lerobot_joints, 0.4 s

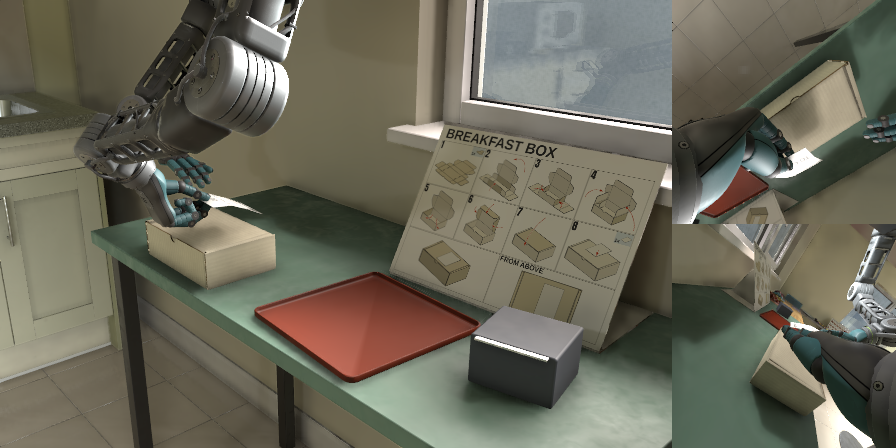R joints -50 42 -5 99 98 -63 -129, 54 -273 888, -6 30 -95, -16 94 31, 29, tips 55 104 75, 26 143 97, 4 153 102, -18 145 97. L joints 25 20 -84 90 71 -82 76, 100 -33 950, -97 -16 -17, -16 -2 99, 0, tips 15 -40 124, 24 -51 126, 6 -52 125, -10 -42 56. Torso joints 617. Base. Camera 507 1123 1330, -48 -81 -33, -86 51 0
{"right_j1.pos": -50.3, "right_j2.pos": 42.3, "right_j3.pos": -4.7, "right_j4.pos": 99.0, "right_j5.pos": 97.8, "right_j6.pos": -63.2, "right_j7.pos": -128.7, "right_grip.pos": 31, "right_thumb_x.pos": 55.3, "right_thumb_y.pos": 103.8, "right_thumb_z.pos": 74.5, "right_index_x.pos": 26.4, "right_index_y.pos": 143.1, "right_index_z.pos": 96.9, "right_middle_x.pos": 4.4, "right_middle_y.pos": 153.3, "right_middle_z.pos": 102.1, "right_ring_x.pos": -18.0, "right_ring_y.pos": 145.0, "right_ring_z.pos": 97.1, "left_j1.pos": 24.7, "left_j2.pos": 19.8, "left_j3.pos": -84.0, "left_j4.pos": 89.9, "left_j5.pos": 71.5, "left_j6.pos": -82.0, "left_j7.pos": 75.7, "left_grip.pos": 0, "left_thumb_x.pos": 14.9, "left_thumb_y.pos": -40.3, "left_thumb_z.pos": 124.4, "left_index_x.pos": 24.4, "left_index_y.pos": -51.0, "left_index_z.pos": 125.6, "left_middle_x.pos": 6.1, "left_middle_y.pos": -52.3, "left_middle_z.pos": 125.1, "left_ring_x.pos": -10.0, "left_ring_y.pos": -42.2, "left_ring_z.pos": 56.0, "t1.pos": 617.0, "forward.pos": 0.0, "left.pos": 0.0, "turn_left.pos": 0.0}

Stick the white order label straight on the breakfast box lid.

{"right_j1.pos": -50.3, "right_j2.pos": 42.3, "right_j3.pos": -4.7, "right_j4.pos": 99.0, "right_j5.pos": 97.8, "right_j6.pos": -63.3, "right_j7.pos": -128.8, "right_grip.pos": 31, "right_thumb_x.pos": 55.8, "right_thumb_y.pos": 103.8, "right_thumb_z.pos": 74.0, "right_index_x.pos": 26.3, "right_index_y.pos": 143.2, "right_index_z.pos": 96.9, "right_middle_x.pos": 4.4, "right_middle_y.pos": 153.5, "right_middle_z.pos": 101.6, "right_ring_x.pos": -18.7, "right_ring_y.pos": 145.0, "right_ring_z.pos": 97.1, "left_j1.pos": 24.4, "left_j2.pos": 11.4, "left_j3.pos": -85.5, "left_j4.pos": 80.0, "left_j5.pos": 67.2, "left_j6.pos": -79.1, "left_j7.pos": 75.3, "left_grip.pos": 0, "left_thumb_x.pos": 15.9, "left_thumb_y.pos": -48.7, "left_thumb_z.pos": 121.5, "left_index_x.pos": 22.3, "left_index_y.pos": -46.7, "left_index_z.pos": 124.3, "left_middle_x.pos": 5.5, "left_middle_y.pos": -48.6, "left_middle_z.pos": 123.7, "left_ring_x.pos": -10.0, "left_ring_y.pos": -41.8, "left_ring_z.pos": 56.7, "t1.pos": 617.0, "forward.pos": 0.0, "left.pos": 0.1, "turn_left.pos": 0.0}
